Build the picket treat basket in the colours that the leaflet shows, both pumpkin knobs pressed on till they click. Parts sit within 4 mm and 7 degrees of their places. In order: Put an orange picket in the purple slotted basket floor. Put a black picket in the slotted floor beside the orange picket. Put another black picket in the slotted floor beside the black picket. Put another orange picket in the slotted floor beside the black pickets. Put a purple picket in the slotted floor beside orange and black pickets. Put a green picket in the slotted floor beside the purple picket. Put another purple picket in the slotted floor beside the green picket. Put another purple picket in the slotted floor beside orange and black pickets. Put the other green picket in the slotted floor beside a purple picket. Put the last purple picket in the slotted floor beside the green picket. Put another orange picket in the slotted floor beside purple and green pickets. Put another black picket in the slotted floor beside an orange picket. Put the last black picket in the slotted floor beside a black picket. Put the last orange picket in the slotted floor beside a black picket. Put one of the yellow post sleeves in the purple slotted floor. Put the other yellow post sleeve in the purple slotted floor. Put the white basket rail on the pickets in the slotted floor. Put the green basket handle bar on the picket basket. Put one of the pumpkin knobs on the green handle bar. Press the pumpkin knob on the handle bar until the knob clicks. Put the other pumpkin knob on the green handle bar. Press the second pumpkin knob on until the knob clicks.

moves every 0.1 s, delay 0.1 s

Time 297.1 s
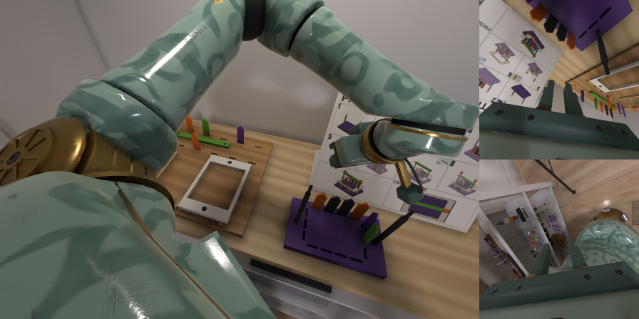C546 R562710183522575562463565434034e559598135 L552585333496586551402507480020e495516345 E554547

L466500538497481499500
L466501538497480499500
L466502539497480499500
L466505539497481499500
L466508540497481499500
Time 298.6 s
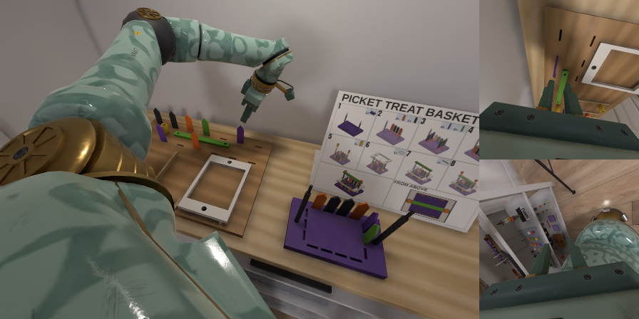C546 R562709183522575562463565434034e559598134 L502603394468594512465500406020e458533355 E554547

L496513506500498500500
L499508502
L501505500
hold
hold
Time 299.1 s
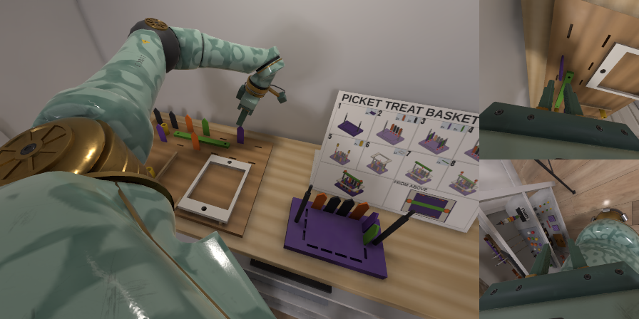C546 R562709183522575562463565434034e559598134 L501608397468594511468500405020e459535355 E554547

hold
hold
hold
L499510500
L499520500
L499524500
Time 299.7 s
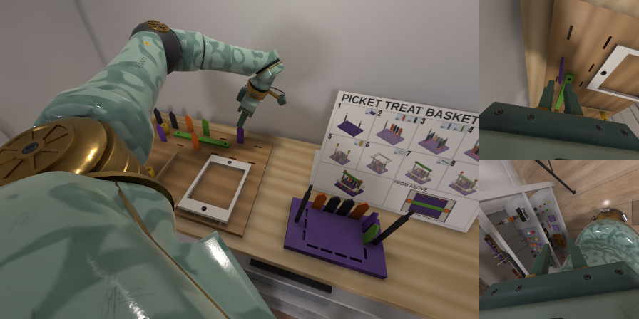C546 R562709183522575562463565434034e559598134 L501612397468594511468500405020e460537356 E554547

L500521499
L499512499
L499504500
hold
hold
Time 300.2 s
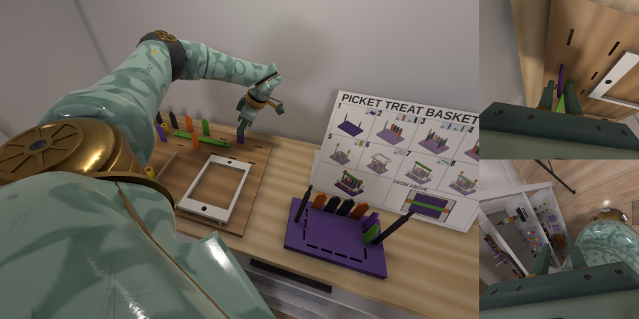C546 R562709183522575562463565434034e559598134 L501618397468594511468500405020e461540356 E554547

L500500499500500500480
hold
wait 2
L499498500
L499488500
L500476500
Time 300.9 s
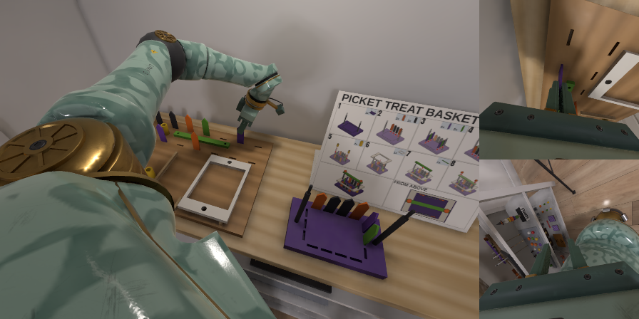C546 R562709183522575562463565434034e559598134 L500618397468594511468500405004e460539355 E554547

L500463500
L501454499
L505448494500502500500
L509448487500505500500
L517455476500511501500
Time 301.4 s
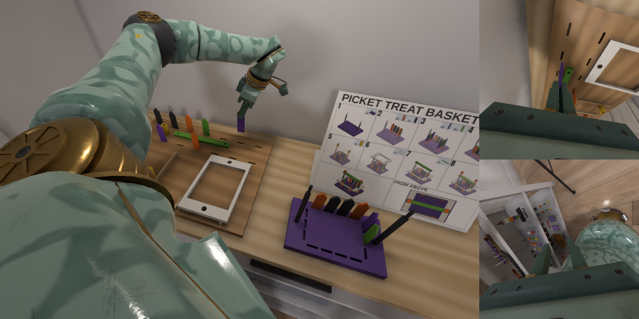C546 R562709183522575562463565434034e559598134 L502596395469594512466500406004e456529355 E554547

L525464467500515501500
L530472460500517501500
L532477457500518500500
L533479456499519500500
L533479457499519500500
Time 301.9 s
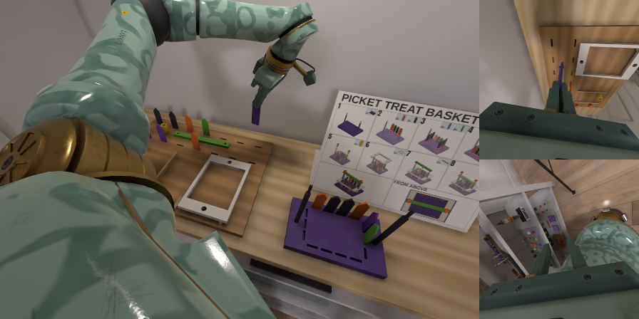C546 R562709183522575562463565434034e559598134 L515579377473594521441501419004e460520353 E554547

L533480456499520500500
L534482455500520500500
L534486454500520500500
L535489454499520500500
L535492454499520500500
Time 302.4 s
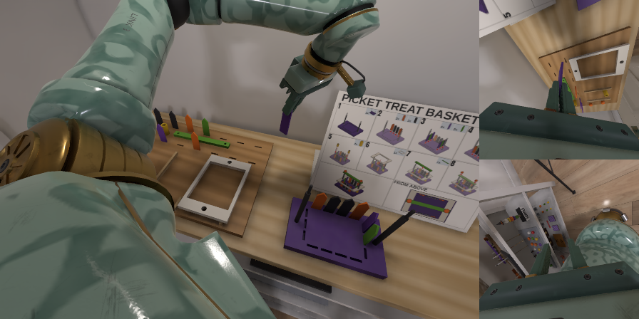C546 R562709183522575562463565434034e559598134 L533570354481594530416501445004e474512350 E554547

L535494454499520500500
L535497454499520499500
L535499455499521499500
L534500454499521500500
L535501454499520500500
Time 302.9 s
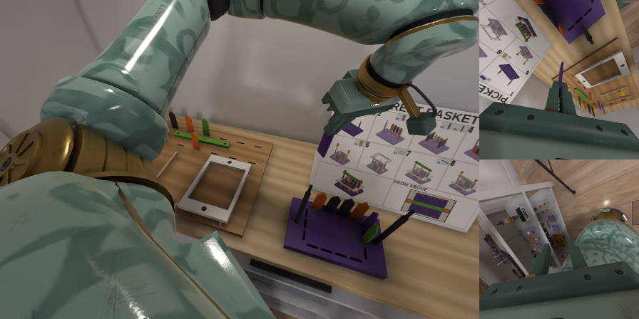C546 R562709183522575562463565434034e559598134 L551568330493594534402500479004e493509343 E554547

L535501454500520499500
L535500454500521499500e537501477
L535500453499521500500e536504476
L534503454499520500500
L530514460499517499500
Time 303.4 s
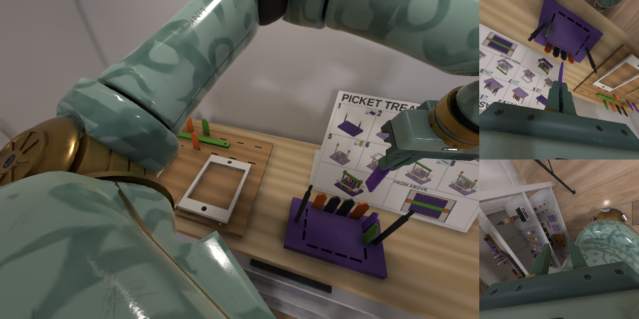C546 R562709183522575562463565434034e559598134 L569568306505594534401500515004e512509331 E554547

L524527468499514499500
L514542482499508499500
L506553493
L501559499
L499557500500501500500
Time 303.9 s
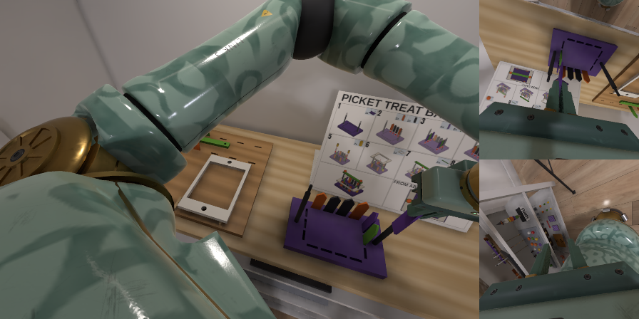C546 R562709183522575562463565434034e559597134 L578587295511594533405500531004e522522327 E554547

L499550500e506535501
L499541500
L499529500
L500518500
L500510499
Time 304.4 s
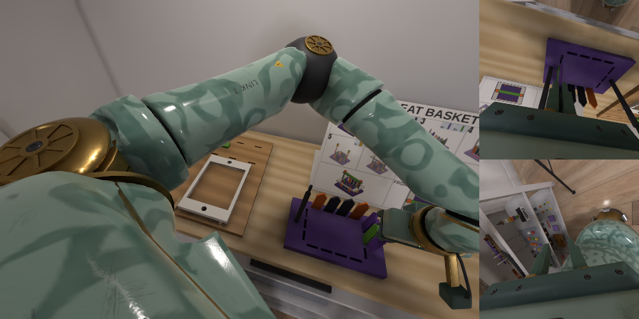C546 R562709183522575562463565434034e559598134 L578609295511594533405500532004e524535326 E554547

L499506499
hold
hold
hold
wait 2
L500504500
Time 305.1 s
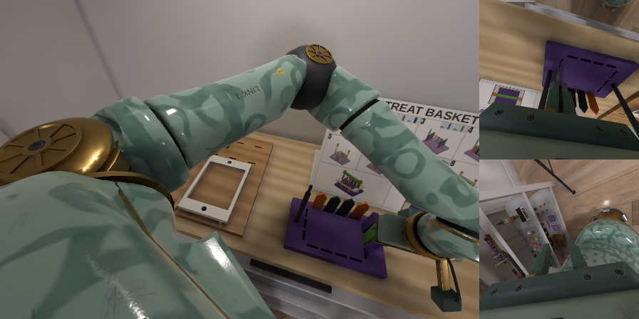C546 R562709183522575562463565434034e559598134 L577611295511594533405500532004e524536326 E554547

L500508500499499499500
L500509499
L499507500
L499509500500500499500
L499511500
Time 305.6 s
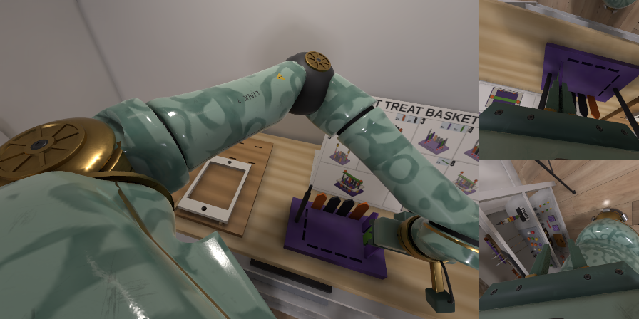C546 R562709183522575562463565434034e559598134 L577616295512594532405502531004e524539327 E554547

L499507500500500499500
hold
hold
hold
hold
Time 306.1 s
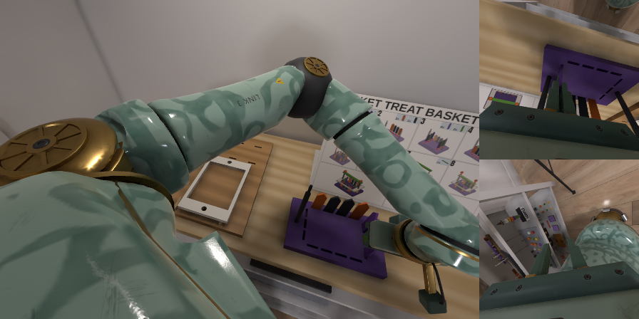C546 R562709183522575562463565434034e559598134 L577618295513594532405503531004e524540327 E554547

hold
hold
L499500500499500500510
L499500500499500500509
L499500500500500500500
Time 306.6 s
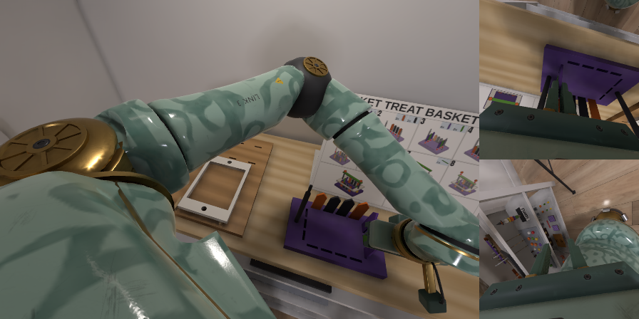C546 R562709183522575562463565434034e559598134 L577618295513594531405503531013e524541327 E554547

L500500499
L499495500
L498486501
L497473501
L498461501
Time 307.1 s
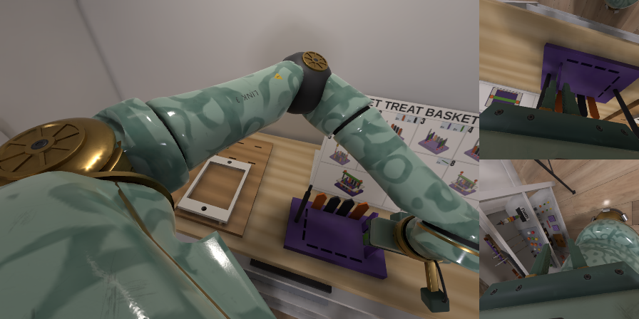C546 R562709183522575562463565434034e559598134 L577614295513594532405503531013e524539327 E554547

L499451500
L500445500e494467501
L493449505500498500507e488470506
L481460514499494500500e479478516
L467475524498490500500e469484525
